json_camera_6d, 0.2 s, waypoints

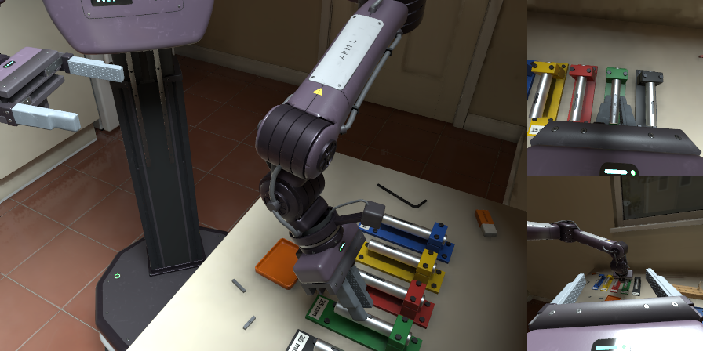R -214 -100 583, 98 18 -11, -20 63 -75, 110. L 137 185 658, 49 82 30, -49 54 -68, 14. Camera 606, 0 -78 -62
{"right": {"position": [-0.214, -0.100, 0.583], "rotation": [0.069, -0.758, -0.649, -0.200, 0.627, -0.753], "gripper": 0.110}, "left": {"position": [0.137, 0.185, 0.658], "rotation": [0.721, -0.182, -0.669, -0.495, 0.541, -0.680], "gripper": 0.014}}

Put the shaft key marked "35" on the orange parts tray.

{"right": {"position": [-0.214, -0.100, 0.582], "rotation": [0.068, -0.758, -0.648, -0.200, 0.626, -0.754], "gripper": 0.110}, "left": {"position": [0.137, 0.185, 0.658], "rotation": [0.721, -0.178, -0.670, -0.501, 0.535, -0.681], "gripper": 0.000}}
